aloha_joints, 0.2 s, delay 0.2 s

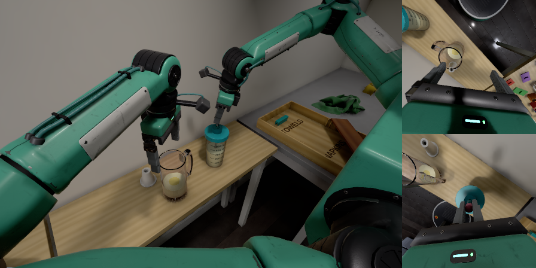R joints 116 24 -113 110 -80 63 -138, 541 -29 231, 17 13 -98, 62 -78 1, 17. L joints 101 54 -85 121 102 -98 -79, 472 231 284, 0 0 -100, -53 85 0, 110. Torso joints 609. Base. Camera 144 412 641, 57 -52 -64, -66 -75 2
[1.755, 0.944, -1.485, 2.119, 1.781, -1.715, -1.386, 1.00, 2.022, 0.425, -1.973, 1.915, -1.397, 1.094, -2.401, 0.15, 0.609, 0.000, 0.000, 0.000]

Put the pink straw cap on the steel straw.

[1.756, 0.942, -1.485, 2.115, 1.782, -1.717, -1.387, 1.00, 2.016, 0.423, -1.975, 1.911, -1.392, 1.098, -2.406, 0.08, 0.608, 0.000, 0.000, 0.000]
